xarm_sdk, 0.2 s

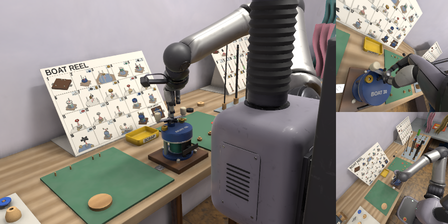R 407 -129 135, -1 0 -100, 80 -60 0, 4, tips 13 27 104, 13 50 105, 5 37 60, -8 34 54. Base. Camera -158 409 429, 69 -64 -35, -69 -72 -5
arm.set_servo_cartesian([407.5, -129.0, 135.2, -179.8, 0.3, 52.8])
arm.set_gripper_position(41)
arm.move_thumb(12.6, 27.1, 104.1)
arm.move_index(13.1, 50.4, 105.3)
arm.move_middle(5.3, 36.9, 60.2)
arm.move_ring(-8.2, 33.9, 53.6)
base.move(0.0, 0.0, 0.0)

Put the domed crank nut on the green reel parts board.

arm.set_servo_cartesian([408.6, -128.3, 135.6, -179.4, -0.1, 80.3])
arm.set_gripper_position(0)
arm.move_thumb(13.6, 38.0, 101.2)
arm.move_index(14.8, 39.4, 101.2)
arm.move_middle(5.4, 36.9, 57.3)
arm.move_ring(-8.2, 33.8, 52.3)
base.move(0.0, -0.1, 0.0)
